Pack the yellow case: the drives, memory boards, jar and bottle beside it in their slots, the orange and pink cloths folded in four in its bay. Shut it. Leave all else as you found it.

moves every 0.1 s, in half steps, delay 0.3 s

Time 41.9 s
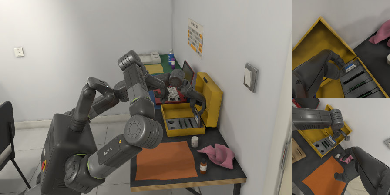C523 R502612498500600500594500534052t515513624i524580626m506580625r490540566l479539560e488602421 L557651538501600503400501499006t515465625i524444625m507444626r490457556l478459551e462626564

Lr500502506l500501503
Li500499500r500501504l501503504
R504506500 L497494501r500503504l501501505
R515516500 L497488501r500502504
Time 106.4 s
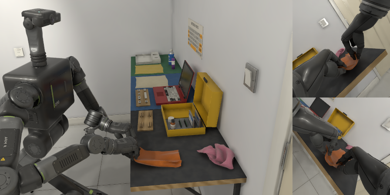C523 R476659467526594521582467546000t514540625i524549625m506550627r490542556l478542551e388623391 L475658485551583477421556524000t515462626i525452625m509449627r490457556l478458551e421668573

R526394517 L527394518500514539500e614414473
R524394527 L528390526498514536500e624396498
R520396541 L525394540499510530500e612390521
R515400558 L516400556499506519500e592394546
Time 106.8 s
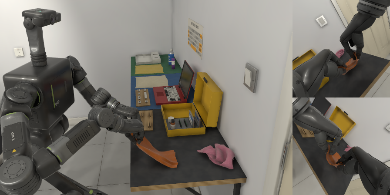C523 R480640469515598515585479549000t514540625i524549625m506550627r490543556l478542551e402616393 L480640487532591474413539529000t515462626i525452625m509449627r490457556l478458551e435660565

R511404569 L509404568500504511500e576396567
R505414573 L504414575e560402580
R504426566 L504428566e543412580
R501448550 L501448550e527430567
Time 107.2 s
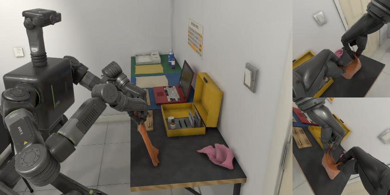C523 R485620476515598515585479549000t514540625i524549625m506550627r490543556l478542551e415609399 L484620494512595472409522535000t515462626i525452625m509449627r490457556l478458551e457639568

R501466530 L499466530e514452546
R499486513 L499484513
hold
hold
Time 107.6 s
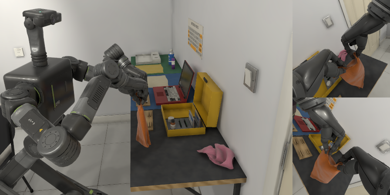C523 R486605489515598515585479549000t514540625i524549625m506550627r490543556l478542551e428601407 L485606507510595471409520536000t515462626i525452625m509449627r490457556l478458551e466621583

hold
hold
hold
hold
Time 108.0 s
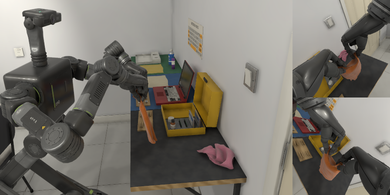C523 R486604490515598515585479549000t514540625i524549625m506550627r490543556l478542551e429600409 L486604508510595471409520536000t515462626i525452625m509449627r490457556l478458551e467619586

R496496500 L495498502
hold
hold
hold
